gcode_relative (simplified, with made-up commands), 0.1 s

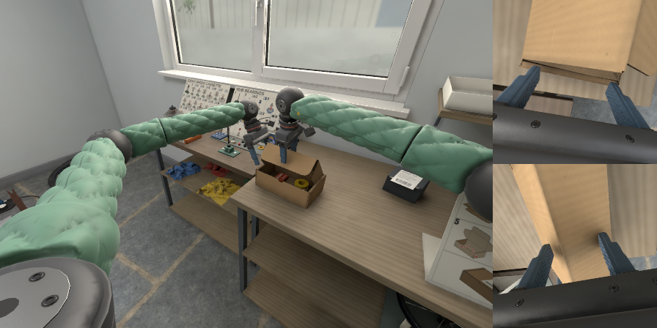R 796 342 933, 17 -1 -99, -98 5 -17, 63. L 829 467 864, -2 -43 -90, -100 6 -1, 90. Base. Camera 136 60 1326, 69 50 -53, 58 -81 0

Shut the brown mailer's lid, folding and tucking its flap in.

T1 G91 G1 X0.5 Y-0.2 Z-0.4
T2 G91 G1 X0.5 Y-0.2 Z-0.4
